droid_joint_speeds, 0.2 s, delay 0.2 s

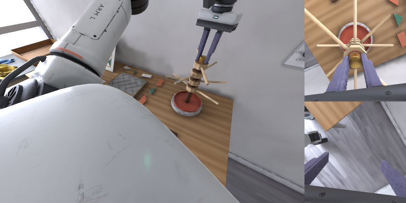R joints 95 42 -72 95 96 -111 -13, 470 -215 290, 0 0 -100, 93 -37 0, 128. L joints 122 29 -121 55 -59 94 -154, 581 290 327, 0 0 -100, -11 99 0, 29. Torso joints 390. Base. Head 53 49. Camera 117 62 556, 40 53 -75, 80 -61 0

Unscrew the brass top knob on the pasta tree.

[0.00, 0.00, 0.00, 0.00, 0.00, 0.00, 0.00, 0.00, 0.03, -0.04, -0.07, -0.04, 0.06, -0.01, 0.98, 1.00, 0.000, 0.000, 0.000, 0.00, 0.00, 0.00]
